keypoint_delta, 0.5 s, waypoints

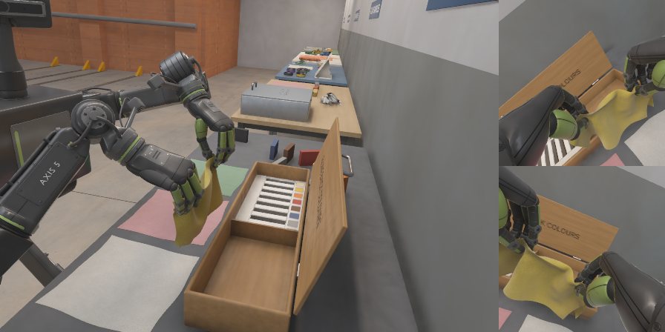R -97 335 594, 27 93 26, 94 -20 -27, 0, tips 16 43 123, 22 55 126, 5 54 124, -13 50 122, -28 52 109. L -62 301 718, 2 99 -13, -91 7 42, 0, tips 16 -45 122, 22 -58 126, 4 -55 124, -12 -52 122, -28 -54 109. Base. Camera 1357, 3 39 92, 100 -7 0

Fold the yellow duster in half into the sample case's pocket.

R505500498467510476468513483t501511496i499489496m500498499r500500500l500500500 L487521497497502507504501502t500490496i498509496m500500500r500500500l500500500 B500500500
